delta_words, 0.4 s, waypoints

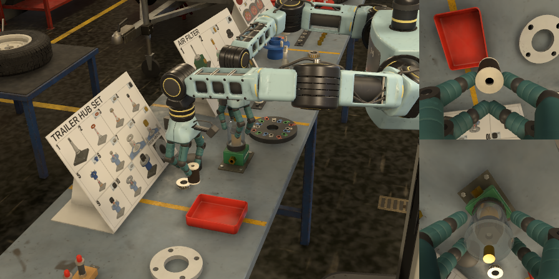R 46 786 1442, 0 100 0, 56 0 -83, 48, tips 19 -32 131, 19 32 131, -19 32 131, -19 -32 131. L -86 713 1127, 0 100 0, -49 0 -87, 22, tips 18 19 131, 19 -19 130, -19 -5 125, -19 5 125. Base. Camera 904, -2 50 87, 100 4 0

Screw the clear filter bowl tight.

R down 1 ccw 29 close 16t500507500i500493500m500493500r500508500 L right 0 tipaway 0 close 15t500475488i503536480m500519487r500481487 B500500500
